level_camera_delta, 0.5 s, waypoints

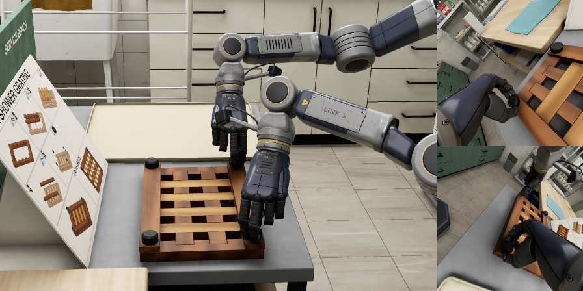R 50 614 1319, 0 100 0, 3 0 -100, 25, tips 15 26 125, 24 66 126, 7 67 126, -10 40 66, -22 39 59. L 74 610 1017, 0 100 0, 28 0 96, 25, tips 15 -27 125, 24 -67 126, 6 -67 126, -10 -40 66, -21 -39 59. Base. Camera 1545, 1 41 91, 100 -2 0

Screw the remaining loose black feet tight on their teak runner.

R499500500501557500483t501508498i499497498m500496498r500500495l501501496 L500500500500558499483t501489497i499506498m500504498r500500496l501499496 B501500500
